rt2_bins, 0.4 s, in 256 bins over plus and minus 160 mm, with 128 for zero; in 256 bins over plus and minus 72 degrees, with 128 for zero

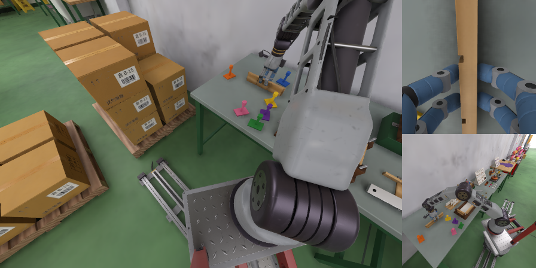R 886 -332 43, 0 0 -100, 55 -83 0, 13, tips 19 -15 147, 18 14 147, -18 14 147, -18 -15 146. Base. Camera 292 175 519, 54 -12 -83, -21 -98 0

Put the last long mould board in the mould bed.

0 99 120 169 128 128 128 255 128 128 128 128 128 128 128 128 128 128 128 128 128 128 128
